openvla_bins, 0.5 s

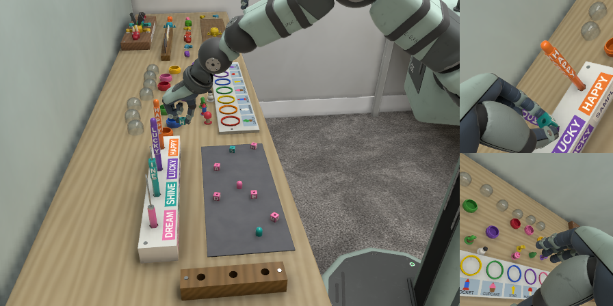R 85 -436 1167, 1 84 54, -89 -24 39, 81, tips 13 -10 103, 18 89 104, 3 90 105, -11 90 102. L -111 -79 917, 5 75 65, 97 11 -20, 4, tips 13 -28 104, 13 -51 105, 6 -38 54, -8 -36 48. Base. Camera 600, -1 -84 -54

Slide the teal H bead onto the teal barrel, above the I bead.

128 128 128 128 128 128 255 128 128 128 128 128 128 128 128 128 128 128 128 94 156 58 127 76 95 0 128 128 128 128 128 128 128 128 128 128 128 128 128 128 128
